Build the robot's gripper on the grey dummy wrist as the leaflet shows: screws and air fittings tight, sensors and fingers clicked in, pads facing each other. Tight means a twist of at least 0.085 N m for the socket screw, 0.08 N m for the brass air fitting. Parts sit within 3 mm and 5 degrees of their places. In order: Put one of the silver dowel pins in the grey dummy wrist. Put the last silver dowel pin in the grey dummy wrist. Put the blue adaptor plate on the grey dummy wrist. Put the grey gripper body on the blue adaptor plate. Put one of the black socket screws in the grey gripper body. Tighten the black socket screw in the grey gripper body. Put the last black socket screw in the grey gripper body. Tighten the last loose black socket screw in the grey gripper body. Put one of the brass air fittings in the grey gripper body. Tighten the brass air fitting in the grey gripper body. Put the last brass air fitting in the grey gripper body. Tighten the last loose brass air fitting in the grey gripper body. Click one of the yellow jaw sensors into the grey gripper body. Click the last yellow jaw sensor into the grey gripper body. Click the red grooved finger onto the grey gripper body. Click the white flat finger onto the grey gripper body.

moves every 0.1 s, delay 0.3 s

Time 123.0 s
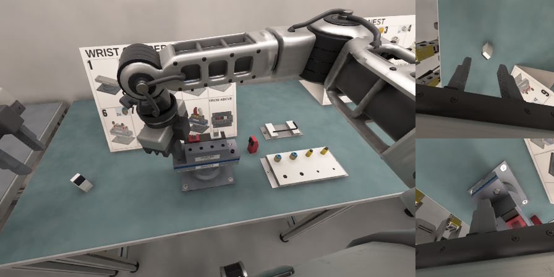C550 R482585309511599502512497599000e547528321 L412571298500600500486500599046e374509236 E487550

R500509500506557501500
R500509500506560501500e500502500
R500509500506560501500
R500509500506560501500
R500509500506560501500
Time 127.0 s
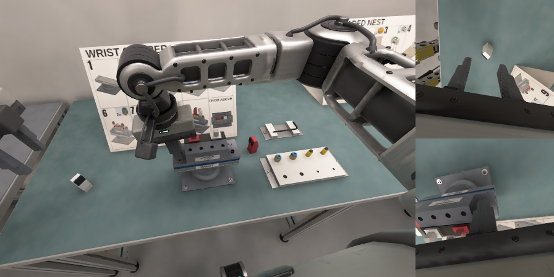C550 R482585309511599502408511462000e546530321 L412571298500600500486500599046e374509236 E487550

R500500500493441500500
R500500500494441499500
R500500500494442499500
R500500500493442499500
R500500500493441499500
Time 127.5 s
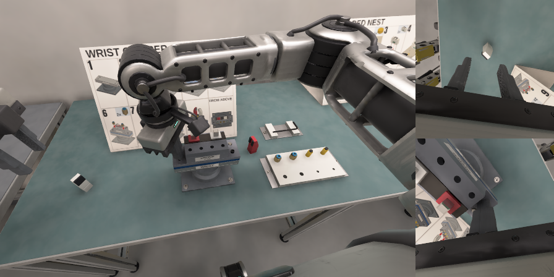C550 R482585309511599502492503400000e547529321 L412571297500600500486500599046e374509236 E487550

R500501500494441499500
R500500500494441499500
R500500500493442499500
R500500500493442499500
R500500500493441499500
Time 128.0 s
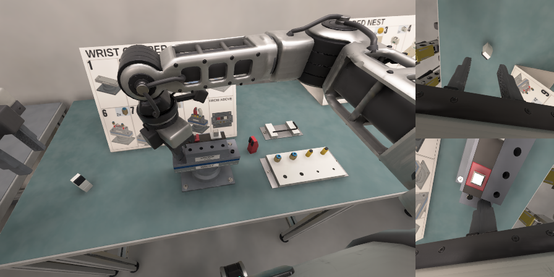C550 R482585309511599502589491456000e547529321 L412571298500600500486500599046e374509236 E487550

R500500500494441499500
R500500501494442499500
R500500500493442499500
R500500500493441499500
R500500500494441499500
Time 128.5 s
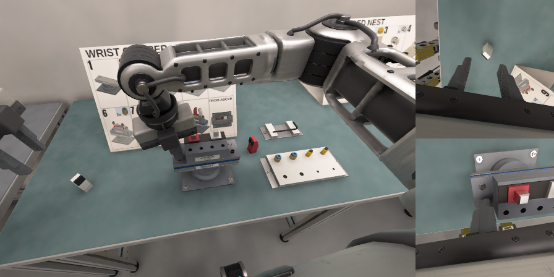C550 R482585309511599502586490550000e547529321 L412572298500600500486500599046e374509236 E487550

R500501500494445499500
R500506500496466499500
R500510500499491500500
R500509500503522500500
R500509500505546500500
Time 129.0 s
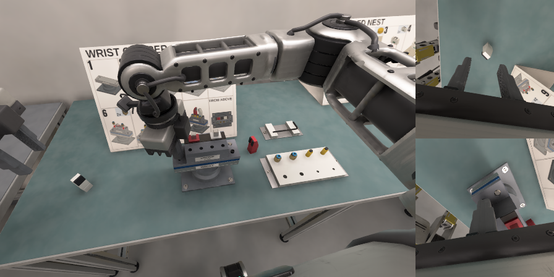C550 R482586309511599501509497600000e547529321 L412571298500600500486500599046e374509236 E487550

R500509500505557501500
R500509500506560501500
R500509500506560501500
R500509501506560501500
R500509501506560501500
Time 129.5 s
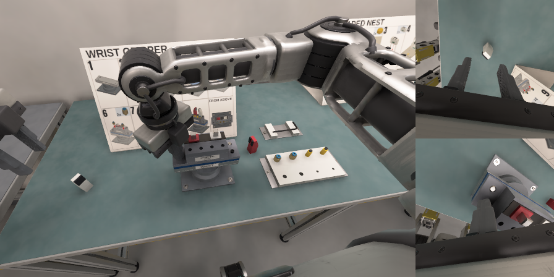C550 R481586309511599502574491566000e546530321 L412572298500600500486500599046e374510237 E487550

R500509501507560501500
R500509501507560501500
R500509501506560501500
R501509501506560501500
R501509501507560501500e501503500
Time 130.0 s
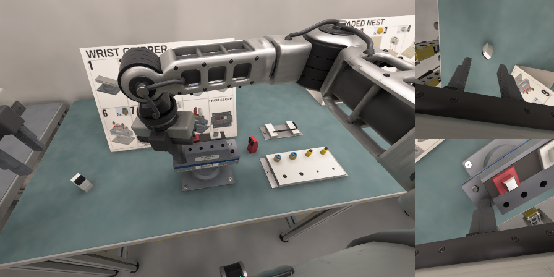C550 R481586309511599502593491464000e546531321 L412572298500600500486500599046e374510237 E487550

R501509501507560501500e501502500
R501509501506560501500
R501509501506560500500
R502509501506560500500
R502509501506560501500
